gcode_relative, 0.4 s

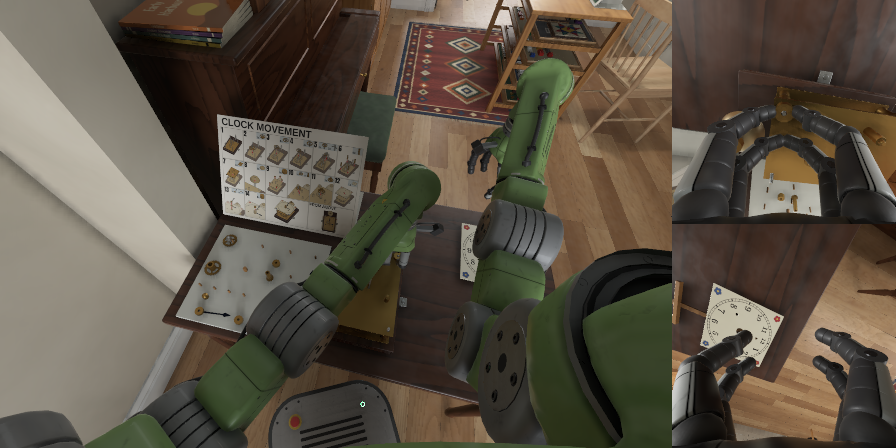R 521 -500 204, 0 0 -100, 100 0 0, 69, tips 18 -43 146, 18 43 147, -18 43 147, -18 -43 147. L 412 -225 114, 0 0 -100, -95 30 0, 14, tips 19 15 146, 18 -16 146, -18 -5 142, -18 5 142. Base. Camera 104 -18 753, 55 -12 -82, -21 -98 0

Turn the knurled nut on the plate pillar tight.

T1 G91 G1 X0.0 Y0.0 Z0.0 A0.0 B0.0 C0.0 S69.5
T2 G91 G1 X9.9 Y-10.3 Z-0.2 A-0.3 B0.1 C-48.6 S0.4
T2 M100 (thumb) 0.1 9.0 4.7
T2 M100 (index) 0.0 -12.6 7.1
T2 M100 (middle) 0.0 -12.5 6.6
T2 M100 (ring) 0.0 12.5 6.6
